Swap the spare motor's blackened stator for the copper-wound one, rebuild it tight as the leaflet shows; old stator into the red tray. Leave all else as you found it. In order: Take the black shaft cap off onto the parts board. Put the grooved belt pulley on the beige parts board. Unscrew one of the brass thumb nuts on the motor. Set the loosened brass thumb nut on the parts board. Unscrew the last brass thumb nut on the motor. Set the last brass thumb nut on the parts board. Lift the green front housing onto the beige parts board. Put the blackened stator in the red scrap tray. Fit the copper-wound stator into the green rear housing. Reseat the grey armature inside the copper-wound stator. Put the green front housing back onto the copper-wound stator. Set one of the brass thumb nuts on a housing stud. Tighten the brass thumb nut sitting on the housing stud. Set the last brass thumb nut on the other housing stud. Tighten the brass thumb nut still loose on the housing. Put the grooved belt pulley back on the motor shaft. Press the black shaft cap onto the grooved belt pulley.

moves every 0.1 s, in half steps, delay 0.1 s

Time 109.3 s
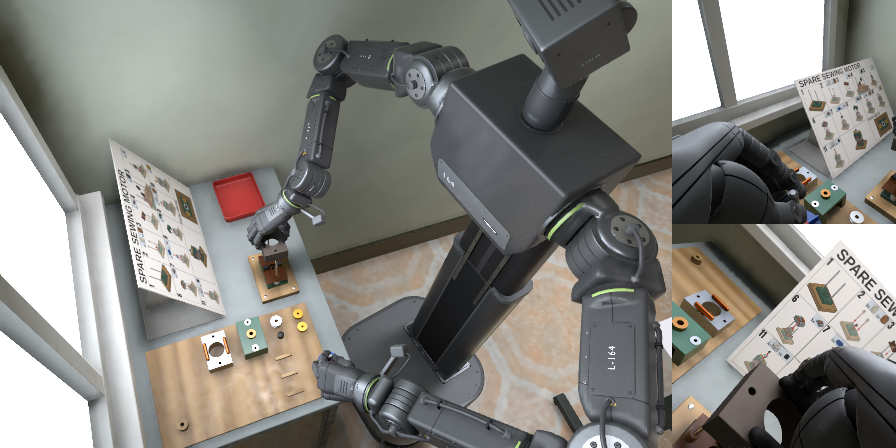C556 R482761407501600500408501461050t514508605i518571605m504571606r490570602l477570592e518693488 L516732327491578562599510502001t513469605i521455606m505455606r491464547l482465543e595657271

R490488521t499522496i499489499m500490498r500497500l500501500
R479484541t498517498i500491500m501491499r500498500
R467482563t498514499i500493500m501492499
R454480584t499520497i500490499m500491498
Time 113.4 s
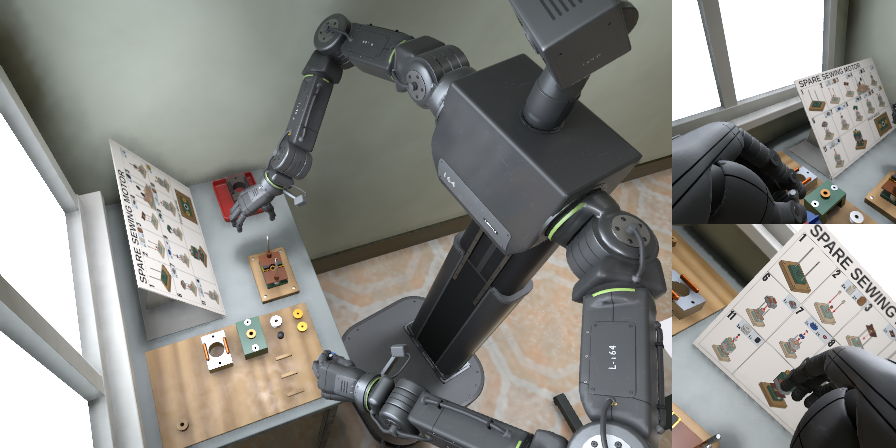C556 R473760417500600501408500460070t512498604i518581605m503581605r490581602l477579590e517686492 L516732327491578562599510502001t513469605i521455606m505455606r491464547l482465543e595657271

R538498361
R526502360
R510510361
R483522369
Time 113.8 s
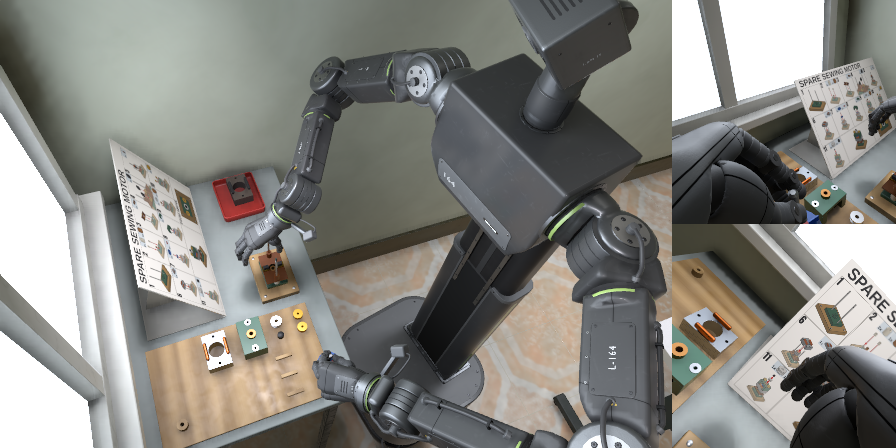C556 R478760391500600501408501460070t512498604i518581605m503581605r490581602l477579590e516707471 L516732327491578562599510502001t513469605i521455606m505455606r491464547l482465543e595657271

R455532377
R434540387
R420544396e473518376
R416546403e475506377
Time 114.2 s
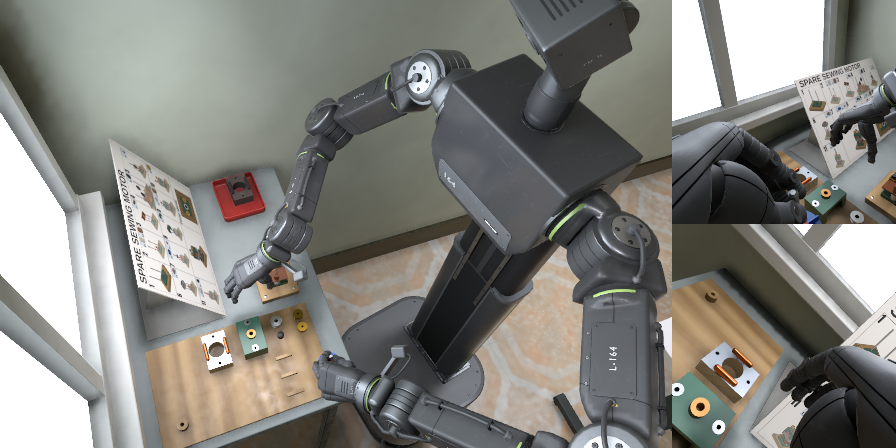C556 R471766370501600501408501460070t512498605i518581605m503581605r490581602l477579590e513714450 L516732327491578562599510502001t513469605i521455606m505455606r491464547l482465543e596657271

R416544412e476496376
R427548426e486492386
R442554443e495490400
R462556465e502494424
